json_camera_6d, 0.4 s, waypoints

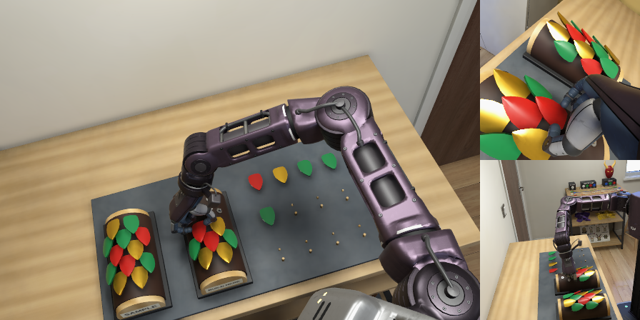R -85 143 968, 40 60 69, -90 40 17, 17, tips 15 19 89, 15 58 90, 5 38 54, -9 36 48, -18 34 44. Base. Camera 961, -8 -55 -83
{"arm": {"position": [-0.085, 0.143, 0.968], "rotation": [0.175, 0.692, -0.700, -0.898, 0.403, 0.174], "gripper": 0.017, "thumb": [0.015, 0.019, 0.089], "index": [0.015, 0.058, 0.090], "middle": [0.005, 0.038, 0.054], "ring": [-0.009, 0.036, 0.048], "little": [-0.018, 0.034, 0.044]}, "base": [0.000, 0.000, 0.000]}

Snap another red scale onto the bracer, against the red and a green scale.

{"arm": {"position": [-0.087, 0.142, 0.967], "rotation": [0.173, 0.689, -0.704, -0.893, 0.411, 0.182], "gripper": 0.002, "thumb": [0.013, 0.022, 0.090], "index": [0.015, 0.053, 0.090], "middle": [0.005, 0.038, 0.054], "ring": [-0.009, 0.036, 0.048], "little": [-0.018, 0.034, 0.044]}, "base": [0.000, 0.000, -0.001]}
